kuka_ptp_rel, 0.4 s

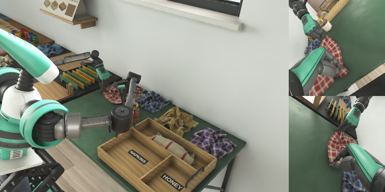R joints 104 33 -79 76 104 -65 -37, 637 -54 49, 3 -1 -100, 25 97 0, 0, tips 14 39 125, 16 53 126, 7 45 63, -10 43 56, -22 42 51. L joints 101 34 -75 59 114 -83 -72, 645 149 34, 2 -1 -100, 10 99 -1, 0, tips 16 -36 125, 18 -49 125, 6 -45 63, -10 -43 56, -22 -42 51. Torso joints 108. Base. Camera -243 -1051 888, 62 58 -52, 70 -71 5

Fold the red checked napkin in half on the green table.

R: PTP_REL {A1 1.60, A2 3.69, A3 1.18, A4 5.60, A5 -1.65, A6 -0.12, A7 0.92}
L: PTP_REL {A1 0.97, A2 6.48, A3 1.24, A4 12.38, A5 -2.73, A6 5.66, A7 10.39}
